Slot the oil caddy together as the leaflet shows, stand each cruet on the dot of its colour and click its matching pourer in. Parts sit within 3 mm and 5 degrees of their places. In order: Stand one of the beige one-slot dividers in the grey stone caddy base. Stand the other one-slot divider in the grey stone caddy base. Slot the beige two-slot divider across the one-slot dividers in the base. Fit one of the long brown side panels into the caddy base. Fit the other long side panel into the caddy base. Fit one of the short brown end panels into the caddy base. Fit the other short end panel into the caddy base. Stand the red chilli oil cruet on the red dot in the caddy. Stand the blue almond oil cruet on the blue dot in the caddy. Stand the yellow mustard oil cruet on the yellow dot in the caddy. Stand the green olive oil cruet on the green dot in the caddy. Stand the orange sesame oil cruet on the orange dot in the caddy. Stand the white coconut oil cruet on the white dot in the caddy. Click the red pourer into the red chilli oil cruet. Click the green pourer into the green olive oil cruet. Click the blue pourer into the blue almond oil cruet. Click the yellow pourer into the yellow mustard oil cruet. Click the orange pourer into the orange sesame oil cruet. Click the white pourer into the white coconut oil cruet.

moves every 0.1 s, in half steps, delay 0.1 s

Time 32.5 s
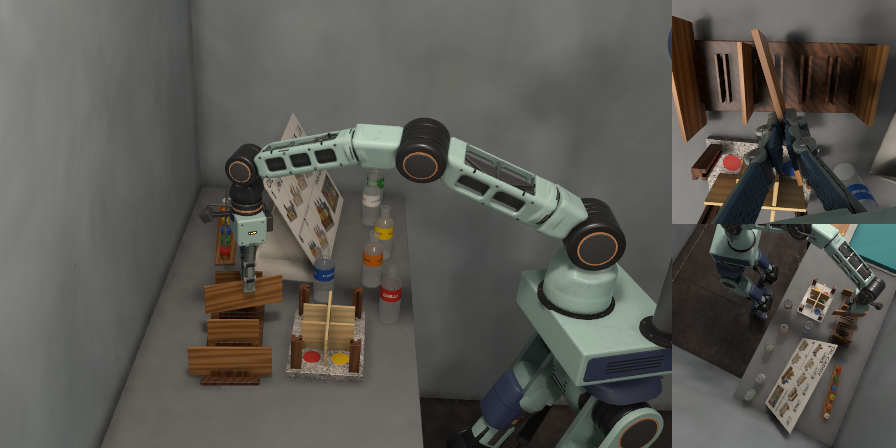C531 R463741594499600501467499594005e545649569

R534472501500464500500e524454499
R535478500499462497500
R533480494499462497500
R534484493500464500500
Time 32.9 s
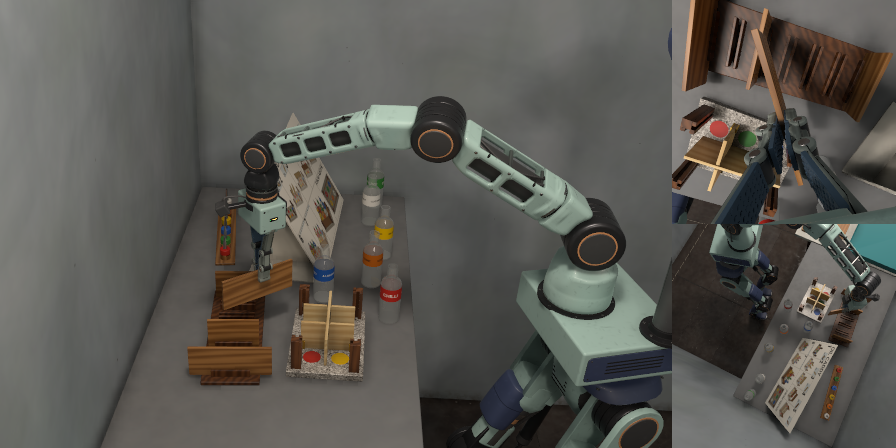C531 R470735594499600500441499581005e551639569

R535486489500464500500
R535488489501464498500
R533490488501464498500
R531492487500464500500
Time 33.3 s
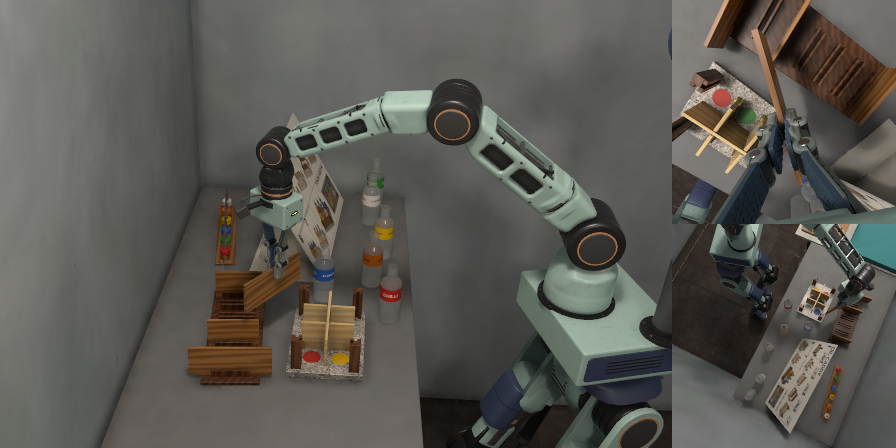C531 R478732592499600501421499561005e557631569

R531492487500464500500
R531494489501464498500
R531498489499464497500
R528504490498464499500
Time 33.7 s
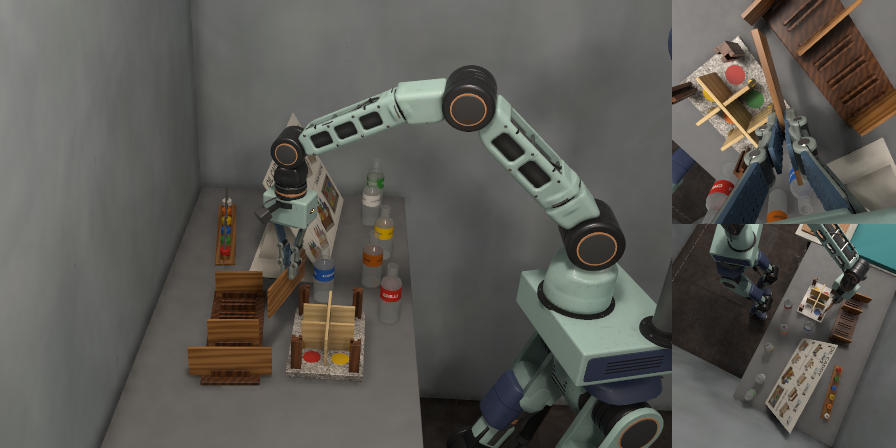C531 R484730590499600501407499537005e563624569

R524508490498466499500
R518512494500472500500
R510514496500480500500
R505514498500488500500
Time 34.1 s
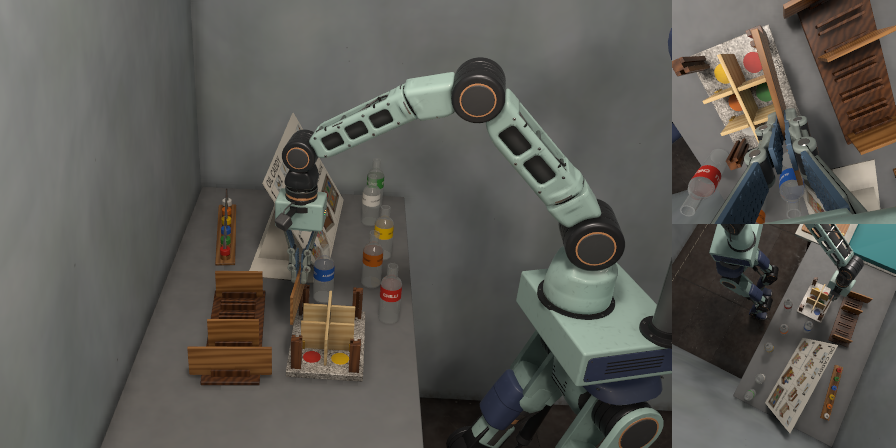C531 R490732588499600500401499512005e566621570

R503512499
hold
hold
hold
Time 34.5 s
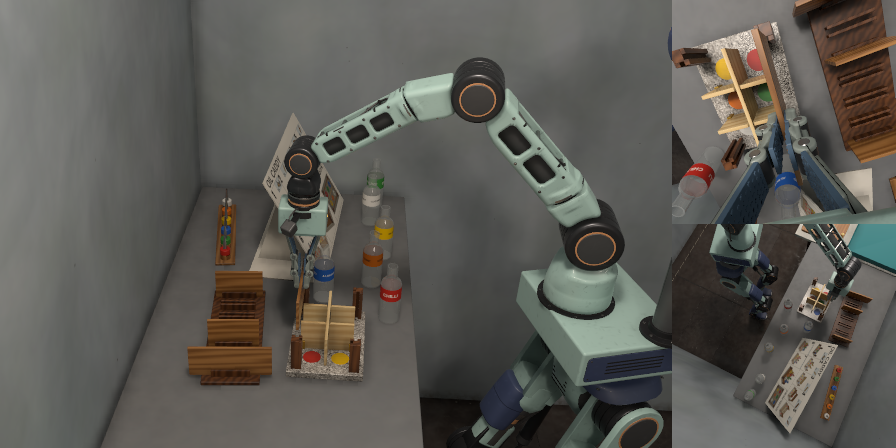C531 R490734587499600500400499507005e566622571

R498508499
R498516499
R498518499
R500516500
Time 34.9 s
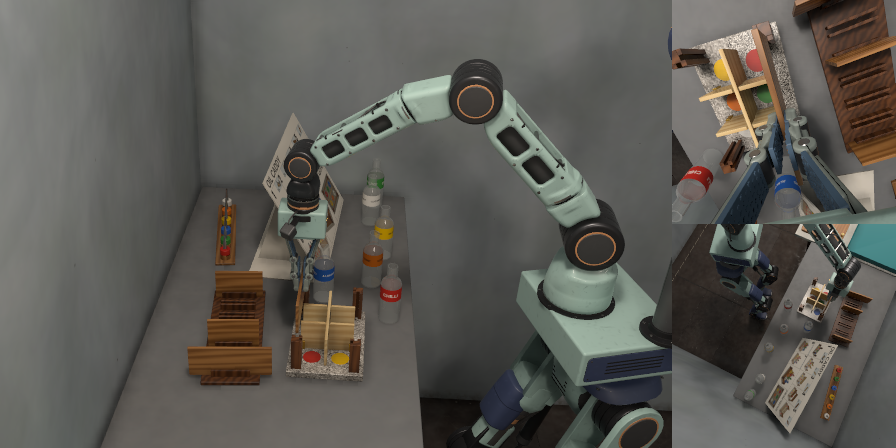C531 R490737587500600500400500507005e565622571

R501516498
R500516500
R500510500
hold
